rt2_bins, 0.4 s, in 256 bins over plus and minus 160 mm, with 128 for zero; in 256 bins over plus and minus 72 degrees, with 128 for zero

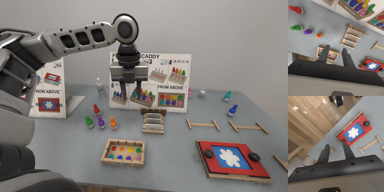R 371 -228 172, 0 0 -100, 11 99 0, 40. L 369 231 172, 0 0 -100, 52 -86 -1, 40. Base. Head 29 35. Camera 117 42 395, 72 39 -58, 48 -88 0

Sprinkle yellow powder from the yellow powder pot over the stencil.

0 128 128 128 128 128 128 163 128 129 128 128 128 129 163 128 128 150 128 128
